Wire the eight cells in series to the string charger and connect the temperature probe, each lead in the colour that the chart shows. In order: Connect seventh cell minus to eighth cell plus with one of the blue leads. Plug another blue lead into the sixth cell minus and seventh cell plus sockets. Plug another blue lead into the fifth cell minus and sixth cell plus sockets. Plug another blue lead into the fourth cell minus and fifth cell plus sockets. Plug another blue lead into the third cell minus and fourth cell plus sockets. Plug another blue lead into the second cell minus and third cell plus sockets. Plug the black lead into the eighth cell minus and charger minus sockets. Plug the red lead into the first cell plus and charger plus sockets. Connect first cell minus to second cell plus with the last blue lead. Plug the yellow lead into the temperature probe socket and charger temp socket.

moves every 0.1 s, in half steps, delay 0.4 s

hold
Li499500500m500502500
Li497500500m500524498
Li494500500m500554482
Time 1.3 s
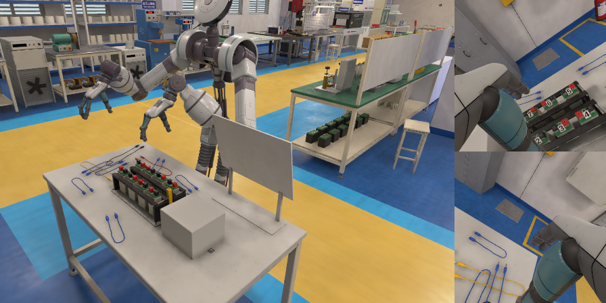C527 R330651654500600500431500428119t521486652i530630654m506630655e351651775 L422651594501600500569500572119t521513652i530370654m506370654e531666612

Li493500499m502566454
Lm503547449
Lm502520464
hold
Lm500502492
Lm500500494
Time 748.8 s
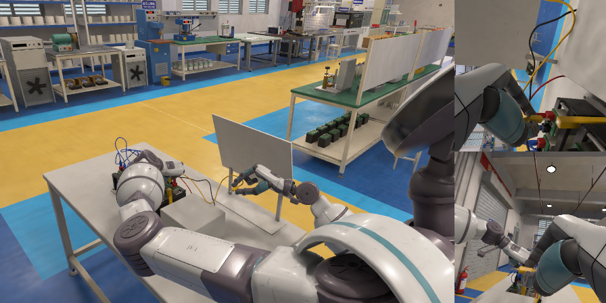C527 R517661496415552507457424549000t522543653i524570655m509556579e652709419 L445683544473573563413510451000t522458652i525431654m509444578e460634390

hold
L498502500502500500500
L496506497
L496510497502500498500
L496512497503500496500
L497512495
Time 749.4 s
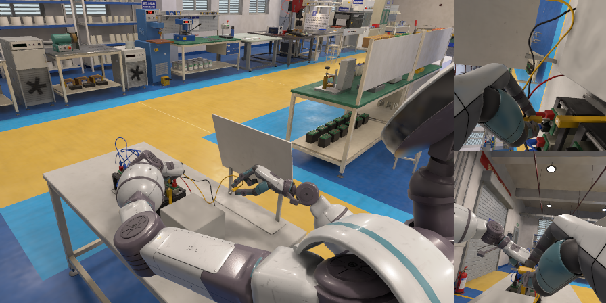C527 R517661496415553507457424549000t522543653i524570655m509556579e652709419 L445683544472572563414510451000t521458652i525431654m509444578e460634390

L498510498
L498506502
L501506504
L501506504
L501506506
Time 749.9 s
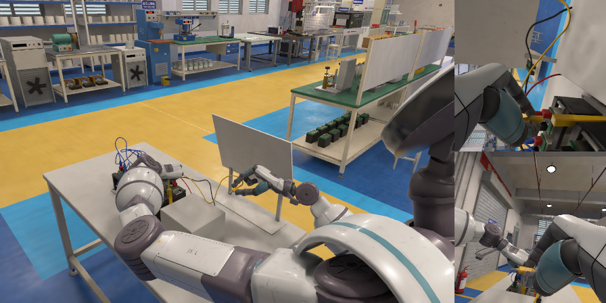C527 R517661496415553507457424549000t522543653i524570655m509556579e652709419 L444685543473572564414512451000t521458652i525431654m509444578e461637390

L499506504
L500506500
L500506498
L500506498
L500504500
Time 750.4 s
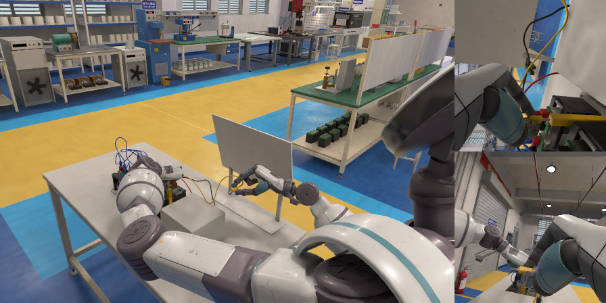C527 R517661496415553507457424549000t522543653i524570655m509556579e652709419 L444687544474572564414512451000t521458652i525431654m509444578e462637391

hold
hold
L498506498502500500500t502486496i502514495m500500501
L496510497504500501500t503477492i504523490m500501501
L495514495504500501500t504473490i505527487
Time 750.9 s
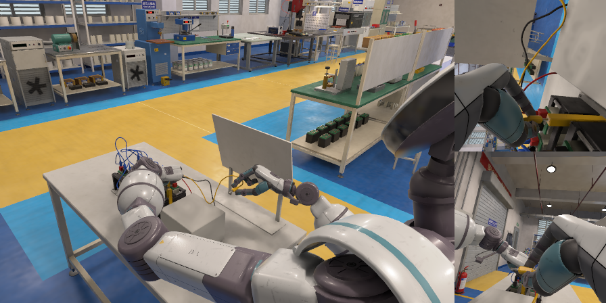C527 R517661496415553507457424549000t522543653i524570655m509556579e652709419 L444688544474572565414512451000t521458652i525431654m509444578e462638391

L495518495i505528487
L494524497m500500499e500506498
L492524499
L492524497
L492526497
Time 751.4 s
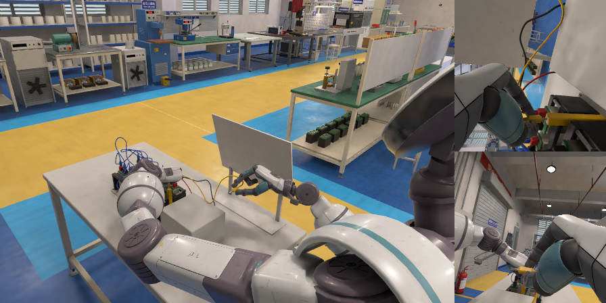C527 R517661496415553507457424549000t522543653i524570655m509556579e652709419 L444689543473570566414513451000t520457652i525431654m509445579e462639390

hold
hold
L490512498t509476491
hold
hold
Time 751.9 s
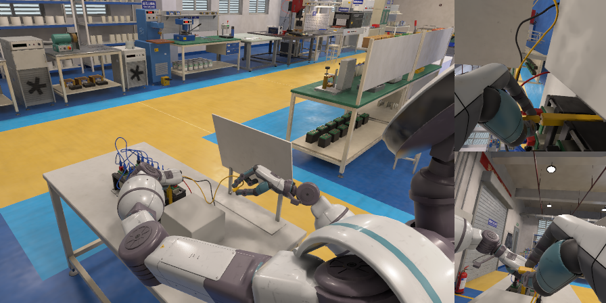C527 R518661496415552507457424549000t522543653i524570655m509556579e652709419 L444691543474570567414514452000t517455651i526431655m509445579e463641390

L496504499
L500498500t507482494i502522491
Lt502494498i500508497
R498500500 L498498500t499500500i500499500
hold
Lt500501500i501500500
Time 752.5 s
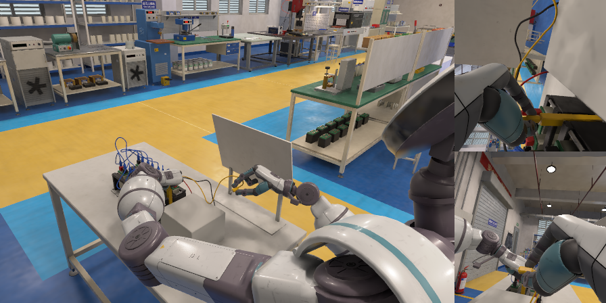C527 R517661496415552507457424549000t522543653i524570655m509556579e652709419 L444692543474570567414514452000t518455651i526431655m509445578e463641390

Li500500499
Lt500503500i500498500
Lt501504500i500496500
Lt500503500
Lt501501500i499497500m500501503
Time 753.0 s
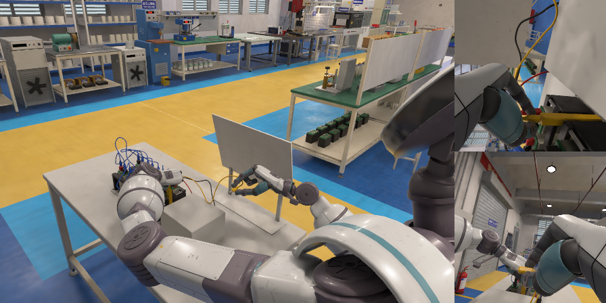C527 R517661496415553507457424549000t522543653i524570655m509556579e652709419 L444692543473570566414513451001t517457652i526428655m509445578e462640389

Lt502500501i498498500m500500507
L503500494t503501501i498498500m500499508
L506496489m500500508
L508490477m499500506
R500502498 L512480465i499500500m499501505
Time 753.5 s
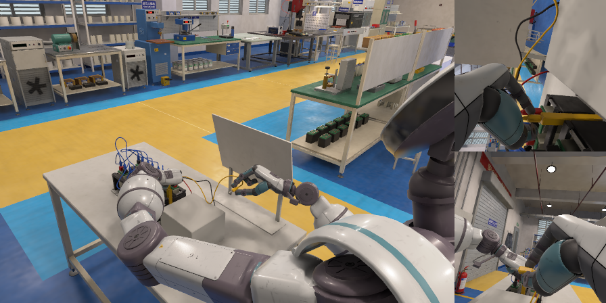C527 R517661496415553507457424549000t522543653i524570655m509556579e652709419 L444692543473570566414513451006t518461652i526423655m509445580e462640389

R505512497498500500500 L516464452e454484438
R509528497 L513448445t501501501m500500502e449472431
R514556502496500501500 L498436439e451468431
R516580511 L480434436m500500501e456468434
R514598525e548492504 L454436438e461470439
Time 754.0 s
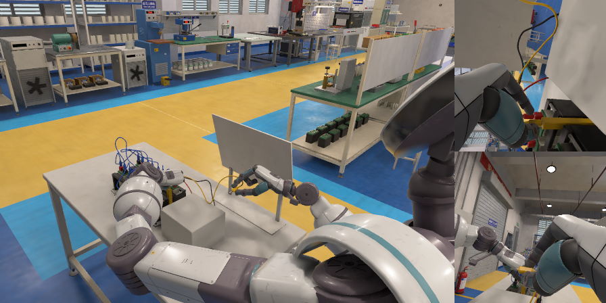C527 R517661496415553507457424549000t522543653i524570655m509556579e652709419 L446689539473570566414513451008t521461653i524422655m508445591e458640383

R508600538498498500500e543486519 L437438441e469474444
R505606545e532484526 L430442444e474478451
R504602547 L435448449e479478456
R503598545 L450462459e485482469
R497588542 L468476474
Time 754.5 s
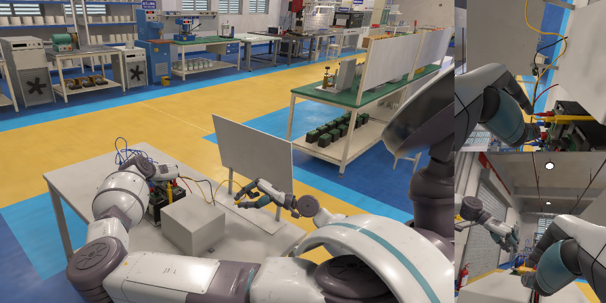C527 R520680499415552505457425551000t521543653i524570655m509556579e661709417 L441672522472570566414513451008t521462654i523422655m508446593e446632365

R487570540 L484488489
R479554541
R471540540
R469536538500502498500
R468530535
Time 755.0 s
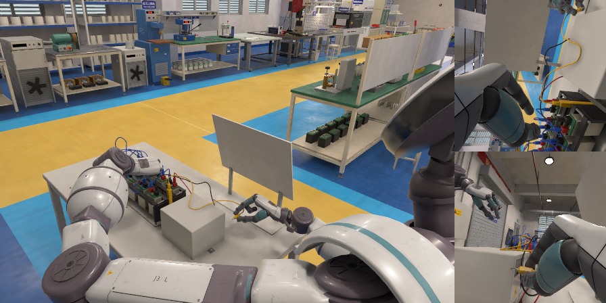C527 R521705510415552504457426551000t521543653i524570655m509556579e661707420 L429662511473570566414513451008t521462654i523422655m508446593e441627355

R470528534
R473526526
R479522519
R488516512
R493508507
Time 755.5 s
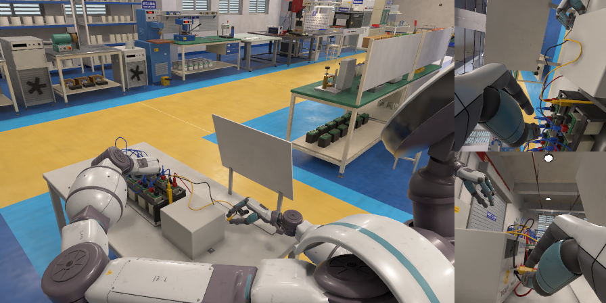C527 R513714520415552504457426551000t521543653i524570655m509556579e646708421 L428662511473570566414513451008t521462654i523422655m508446593e441627355

R497504504
hold
hold
hold
R501500496
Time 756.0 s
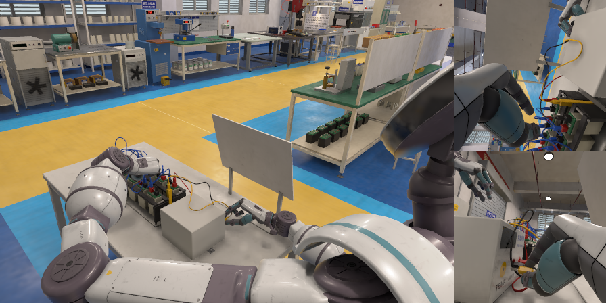C527 R509719524415553505457426551000t521543653i524570655m509556579e637707423 L428662511473570566414513451008t521462654i523422655m508446593e441627355

R499502494
R500502490
R500502488
R502502488
R499500492
R497500495
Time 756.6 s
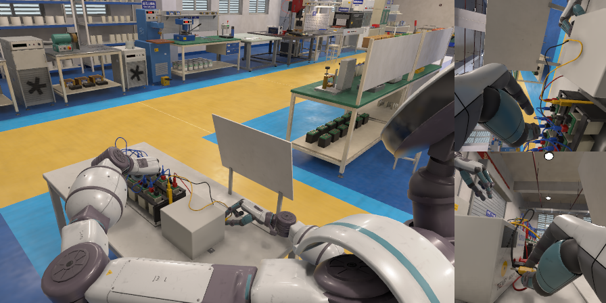C527 R508719523415553505457426551000t521543653i524570655m509556579e637707423 L428662511473570566414513451008t521462654i523422655m508446593e441627355

R494502499
R492502499
R492500499
R494500497
R494500497
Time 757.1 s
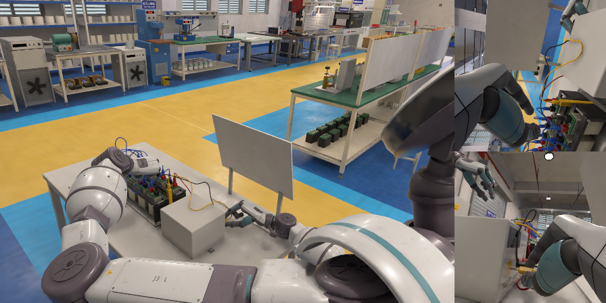C527 R508720521415553505457426551000t521543653i524570655m509556579e638708421 L428662511473570566414513451008t521462654i523422655m508446593e441627355

R495500495
R495500493
hold
hold
hold
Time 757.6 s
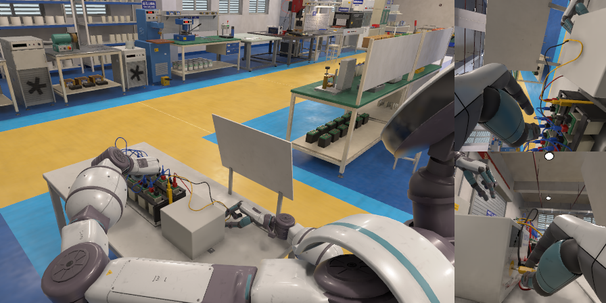C527 R507720521415553505457426551000t521543653i524570655m509556579e637708421 L428662511473570566414513451008t521462654i523422655m508446593e441627355

R497500495502502500500t504519494i504480492m500500501e512498504
R495500491502502498500t505528489i506472487e519498505
R492502485503502496500i506471486e521500506
R489504480503502496500t505528489i506470486e518500503
R485504479m500500499e509502497
R485504479t504528489e499502494
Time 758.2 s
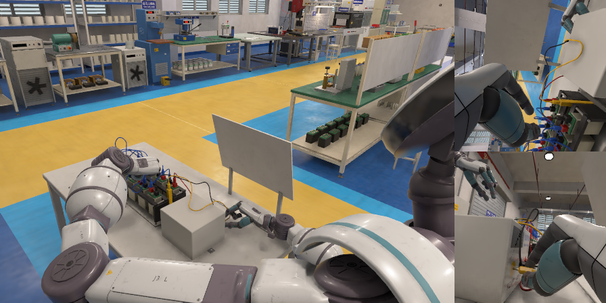C527 R506720520415553506457426551000t521543653i525570655m509556579e638708421 L428662511473570566414513451008t521462654i523422655m508446593e441627355

R485508479e497504491
R485506479
hold
hold
hold
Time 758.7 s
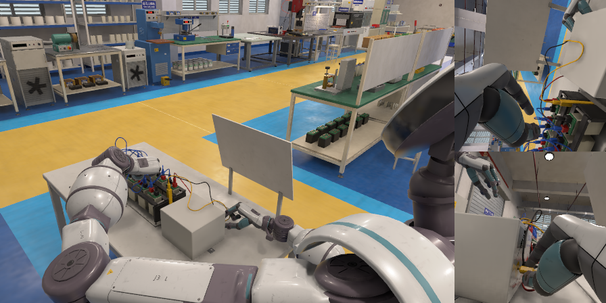C527 R505720518416554509457426551000t520545652i524570655m509556579e641708422 L429662511473570566414513451008t521462654i523422655m508446593e441627355

R497502493
R500500500t506527489i506470486 L498500498
R500500502t504519493i504478491m500500502
Rt502504498i501494497m500499505
Rt501494501i499506500m500499511
Rt502493501i499508500m500499507
